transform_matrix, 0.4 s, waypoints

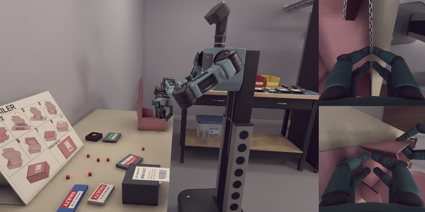R 368 -155 29, 2 79 -62, 2 62 79, 1, tips 18 -11 131, 19 6 129, -19 11 131, -19 -10 131. L 342 -24 49, 4 0 -100, -99 12 -4, 0, tips 19 5 130, 19 -7 130, -19 -7 131, -19 6 131. Base. Camera 497 1248 464, -9 -96 -25, -100 8 3
right matrix: -1.000 0.022 0.018 0.368 0.028 0.617 0.786 -0.155 0.006 0.787 -0.617 0.029; gripper: 0.001; thumb: 0.018 -0.011 0.131; index: 0.019 0.006 0.129; middle: -0.019 0.011 0.131; ring: -0.019 -0.010 0.131
left matrix: -0.121 -0.992 0.040 0.342 -0.993 0.121 -0.001 -0.024 -0.004 -0.039 -0.999 0.049; gripper: 0.000; thumb: 0.019 0.005 0.130; index: 0.019 -0.007 0.130; middle: -0.019 -0.007 0.131; ring: -0.019 0.006 0.131
base: 0.000 0.000 0.000

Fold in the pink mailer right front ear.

right matrix: -0.999 0.022 0.024 0.364 0.033 0.617 0.787 -0.125 0.003 0.787 -0.617 0.029; gripper: 0.009; index: 0.019 0.014 0.132; middle: -0.019 0.012 0.132; ring: -0.019 -0.011 0.131
left matrix: -0.122 -0.992 0.036 0.341 -0.993 0.122 -0.008 -0.024 0.003 -0.037 -0.999 0.045; thumb: 0.019 -0.014 0.120; index: 0.019 0.025 0.107; middle: -0.019 0.027 0.107; ring: -0.019 -0.026 0.108
base: 0.000 -0.001 0.000
